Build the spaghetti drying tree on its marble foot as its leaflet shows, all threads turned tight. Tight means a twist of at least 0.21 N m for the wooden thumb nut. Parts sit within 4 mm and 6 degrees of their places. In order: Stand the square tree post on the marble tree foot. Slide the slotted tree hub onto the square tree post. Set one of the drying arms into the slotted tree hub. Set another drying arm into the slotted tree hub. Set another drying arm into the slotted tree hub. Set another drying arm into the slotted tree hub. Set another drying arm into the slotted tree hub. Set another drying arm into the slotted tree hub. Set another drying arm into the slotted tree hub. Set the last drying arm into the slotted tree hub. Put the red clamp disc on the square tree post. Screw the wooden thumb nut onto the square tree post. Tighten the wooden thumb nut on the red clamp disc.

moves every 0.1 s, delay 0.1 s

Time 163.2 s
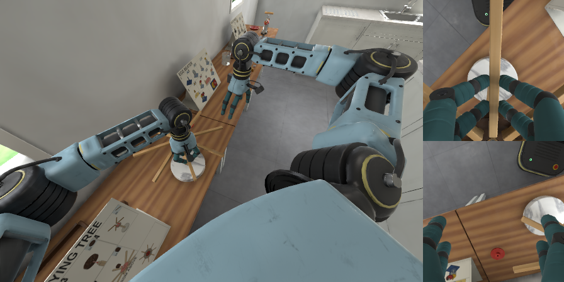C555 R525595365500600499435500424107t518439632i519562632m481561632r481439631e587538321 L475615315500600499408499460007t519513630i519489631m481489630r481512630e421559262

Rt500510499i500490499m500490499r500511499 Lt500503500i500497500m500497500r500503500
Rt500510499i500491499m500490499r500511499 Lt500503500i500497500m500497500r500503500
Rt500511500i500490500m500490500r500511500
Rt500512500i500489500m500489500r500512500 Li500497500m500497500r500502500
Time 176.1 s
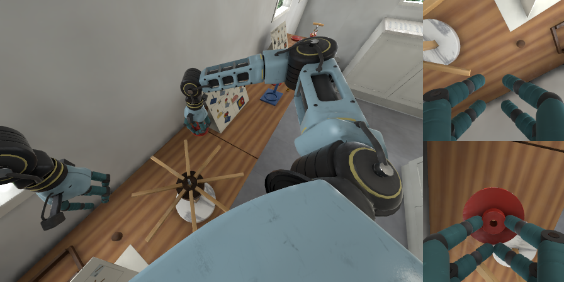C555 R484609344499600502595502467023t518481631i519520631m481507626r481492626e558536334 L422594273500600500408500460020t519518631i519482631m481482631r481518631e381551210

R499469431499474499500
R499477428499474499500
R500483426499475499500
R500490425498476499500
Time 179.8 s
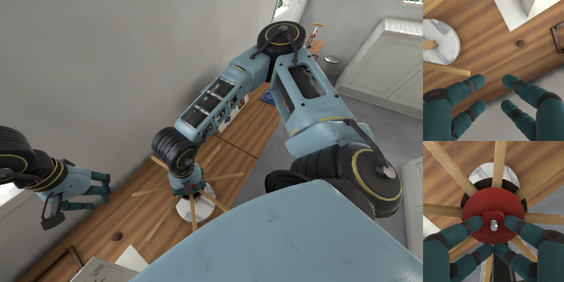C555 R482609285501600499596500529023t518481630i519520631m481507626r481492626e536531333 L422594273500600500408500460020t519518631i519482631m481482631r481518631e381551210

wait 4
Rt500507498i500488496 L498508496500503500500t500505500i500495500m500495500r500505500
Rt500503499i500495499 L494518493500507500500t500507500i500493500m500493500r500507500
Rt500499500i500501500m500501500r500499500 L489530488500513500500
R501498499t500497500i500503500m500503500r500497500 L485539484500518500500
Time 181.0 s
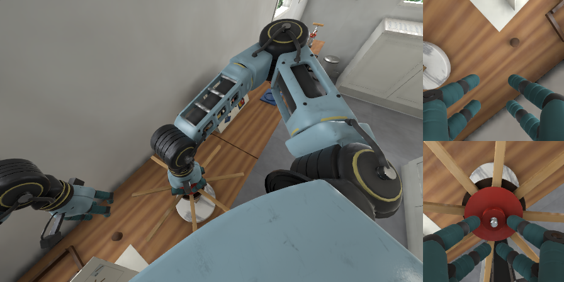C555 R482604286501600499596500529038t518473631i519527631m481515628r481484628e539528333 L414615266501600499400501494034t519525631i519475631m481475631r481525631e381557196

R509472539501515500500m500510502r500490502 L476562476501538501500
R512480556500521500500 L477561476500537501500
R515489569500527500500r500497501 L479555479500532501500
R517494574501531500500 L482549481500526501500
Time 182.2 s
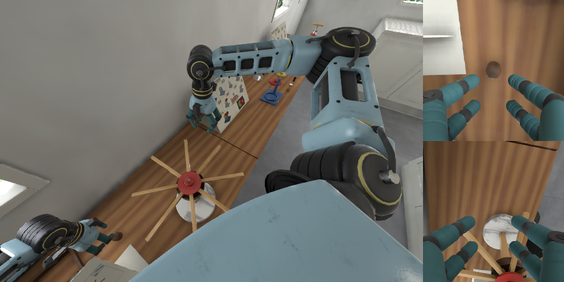C555 R493594342499600499589500455042t518471631i519529631m481529631r481471631e568532330 L399652252500600500420500560034t519525631i519475631m481475631r481525631e383562185

hold
hold
hold
hold
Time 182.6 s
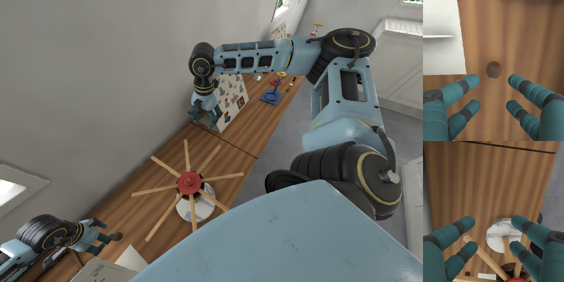C555 R493594344500600500589501453042t518471631i519529631m481529631r481471631e569533330 L399652252500600500420500560034t519525631i519475631m481475631r481525631e383562186

hold
L502499501
hold
hold
hold
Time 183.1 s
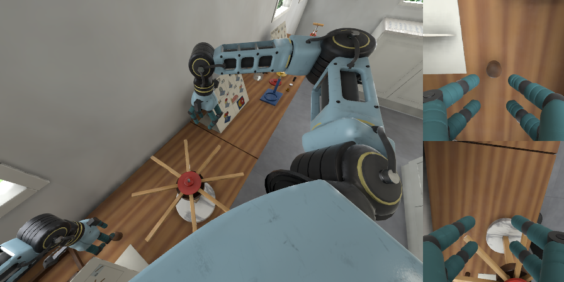C555 R493594344500600501589501454042t518471631i519529631m481529631r481471631e569532330 L400651253500600500420500560034t519525631i519475631m481475631r481525631e383562186

hold
L500508499e499501506
L500516499
L499526499
L499533499
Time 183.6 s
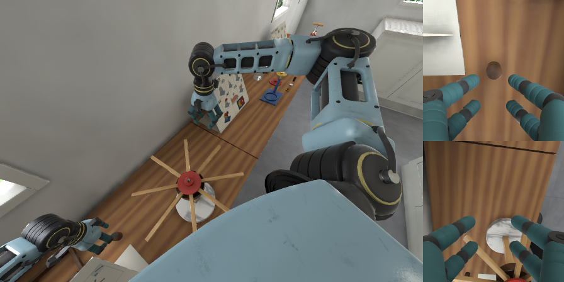C555 R493594344500600501589501454042t518471631i519529631m481529631r481471631e569532330 L399656253500600500420500560034t519525631i519475631m481475631r481525631e383563188

L500537498
L500537499
L500532498
L500526499
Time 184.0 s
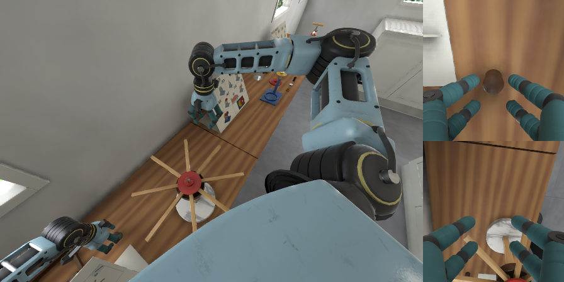C555 R493594344500600501589501454042t518471631i519529631m481529631r481471631e569532330 L399669253500600500420501560034t519525631i519475631m481475631r481525631e384569192

L500516499
hold
L501502499
hold
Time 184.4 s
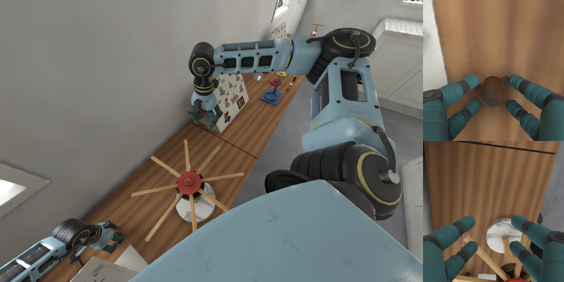C555 R493594344500600501589501454042t518471631i519529631m481529631r481471631e569532330 L399673252500600500420500560034t519525631i519475631m481475631r481525631e385571193

hold
Lt500495500i500504500m500504500r500496500
hold
Lt500495500i500504500m500504500r500496500
Lt500495500i500504500m500504500r500496500
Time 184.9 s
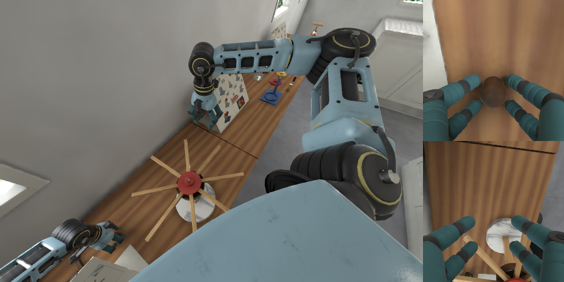C555 R493594344500600500589501454042t518471631i519529631m481529631r481471631e569532330 L399673252500600500420500560027t519521631i519478631m481478631r481522631e385571193

Lt500495500i500504500m500504500r500496500
Lt500495500i500504500m500504500r500496500
Lt500495500i500504500m500504500r500496500
Lt500495500i500504500m500504500r500496500
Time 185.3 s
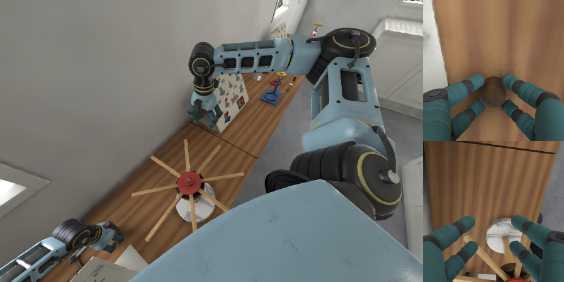C555 R493594344500600501589501454042t518471631i519529631m481529631r481471631e569532330 L399673252500600500420500560017t519516631i519482631m481482631r481518631e385571193

Lt500495500i500504500m500504500r500496500
Lt500495500i500504500m500504500r500496500
Lt500494500i500504500m500499500r500496500
Lt500494499i500499500r500498500
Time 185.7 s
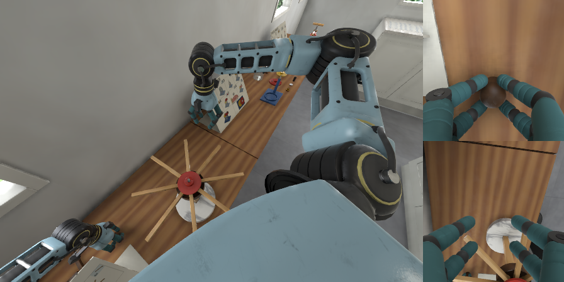C555 R493594344500600501589501454042t518471631i519529631m481529631r481471631e569532330 L399673252500600500420500560009t519511632i519486631m481485631r481514631e385571193

Lt500497499i500501500m500502500r500499500
Lt500495497i500507497m500509497r500494497
Lt500493496i500514495m500515495r500488495
Lt500491496i500515494m500516494r500486494
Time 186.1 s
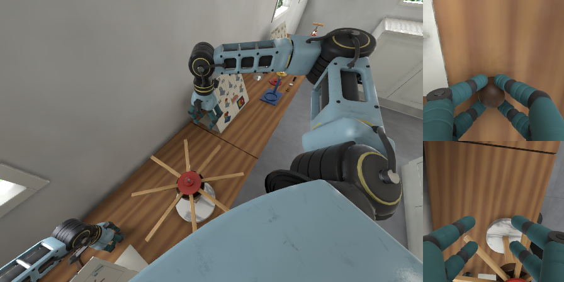C555 R493594344500600501589501454042t518471631i519529631m481529631r481471631e569532330 L399673252500600500420500560004t519507631i519487631m481485631r481512631e385571193

L501498499
L501489499t499496498i500507497m500512496r500490496
L501478500500499500500
L501465501500498500500
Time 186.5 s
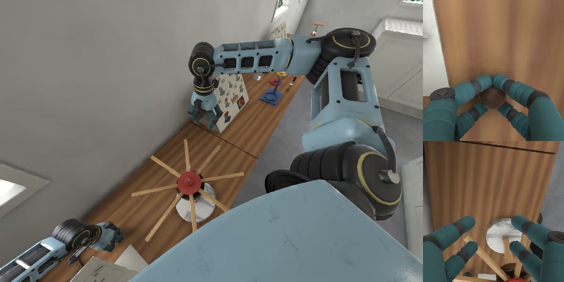C555 R493594344500600500589501454042t518471631i519529631m481529631r481471631e569532330 L399671252500600500420500560000t520505630i519491630m481486631r481512630e385570192

L502454503500496500500t499495498i500508497m500512495r500489496
L505444506500495500500t499494497i500510496m500514494r500487495
L508436510500493500500t499493497i500511495m500516493r500486494e495477494
L512432516499492500500i500512494r500485493
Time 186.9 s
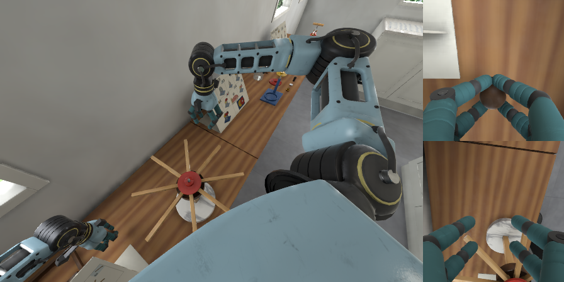C555 R493594344500600500589501454042t518471631i519529631m481529631r481471631e569532330 L400655254500600501417499556000t519506630i519491630m481486631r481512631e383563188

L516432521499491500500
L520434526499491500500
L523437531499490499500
L526440535499490499500
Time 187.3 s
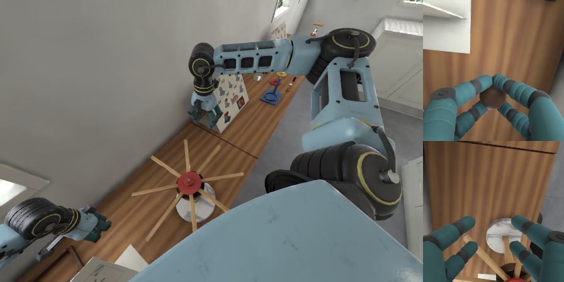C555 R493594344500600501589500454042t518471631i519529631m481529631r481471631e569533330 L405632261499600500412499547000t519505630i519491629m481486631r481512630e381559192

L528443539500489499500
L532447541500489500500
L537450542500489500500e504490559
L544455540500489500500e509490562
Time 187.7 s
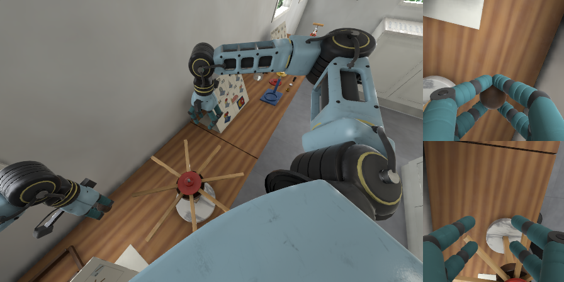C555 R493594344500600501589500454042t518471631i519529631m481529631r481471631e569533330 L414613275500600500406500535000t519505630i519491629m481486631r481512630e381557209

L551461535500489500500
L559468528500489500500
L565474522500489500500
L570482516500490499500
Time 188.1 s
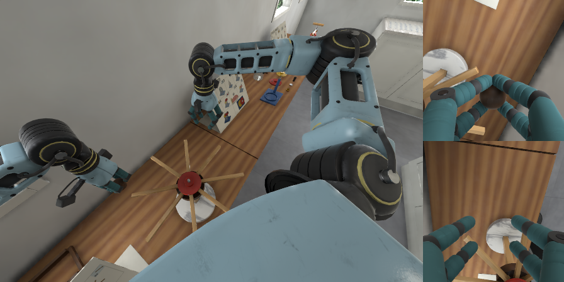C555 R493594344500600501589501454042t518471631i519529631m481529631r481471631e569532330 L432600287499600500402499522000t519505630i519491629m481486631r481512630e387554230

L572488510501490499500
L573494505501491499500
L572498500501491499500
L567502497500493499500
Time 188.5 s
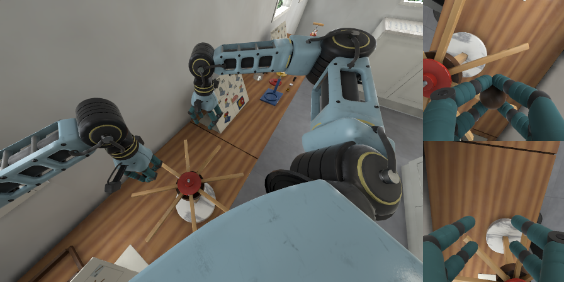C555 R493594344500600500589501454042t518471631i519529631m481529631r481471631e568532330 L457596291499600500401499510000t519505630i519491629m481486631r481512630e399553247

L559504495500494499500
L548505495500495499500
L538504494501496499500
L523503495
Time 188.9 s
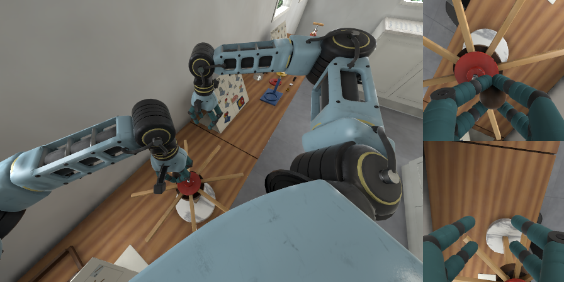C555 R493594344500600500589501454042t518471631i519529631m481529631r481471631e568532330 L476598290499600499400499503000t519505630i519491629m481486631r481512630e410554257

Lt499494497i500509496m500513494r500488495
Lt499496498i500507497m500511495r500490496
L500500499
hold
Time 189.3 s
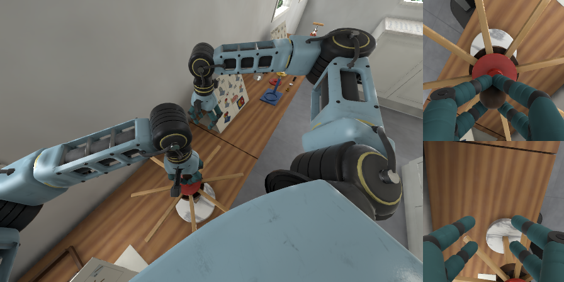C555 R493594344500600500589501454042t518471631i519529631m481529631r481471631e568532330 L481598289500600500400500501000t519506630i519491629m481486631r481512630e412554258

Li500507497m500511496
L499500497
L498500496
L497500495
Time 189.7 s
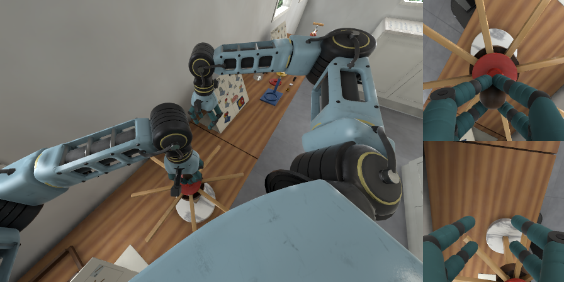C555 R493594344500600500589501454042t518471631i519529631m481529631r481471631e568532330 L481598289500600500400500502000t519506630i519491630m481486631r481512631e412555258

L497501495
L498503496
L499504497
L500505498
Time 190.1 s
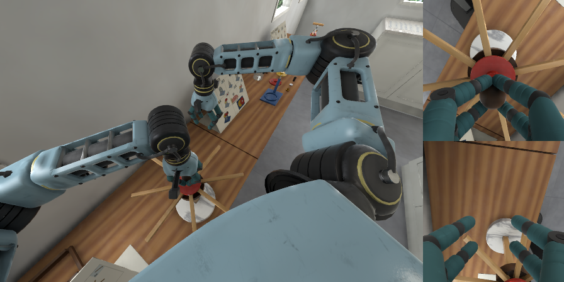C555 R493594344500600500589501454042t518471631i519529631m481529631r481471631e568532330 L480599288500600500400500502000t519506630i519491630m481486631r481512631e411555257

L500506499
L500506499
L500506498
L500506498
